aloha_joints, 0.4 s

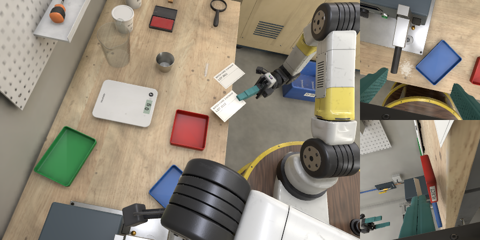R joints 73 46 -12 120 59 99 -90, 326 -394 48, 76 65 0, 0 0 -100, 0. L joints -17 8 -2 86 -9 88 16, 509 101 342, 0 0 -100, 0 -100 0, 110. Camera 557 133 863, -2 -42 -91, -98 -17 10
[-0.294, 0.138, -0.029, 1.506, -0.151, 1.540, 0.272, 1.00, 1.282, 0.805, -0.218, 2.103, 1.025, 1.732, -1.567, 0.00]

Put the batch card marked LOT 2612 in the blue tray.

[-0.294, 0.140, -0.028, 1.505, -0.151, 1.540, 0.273, 1.00, 1.184, 0.625, -0.188, 2.156, 0.972, 1.753, -1.441, 0.00]
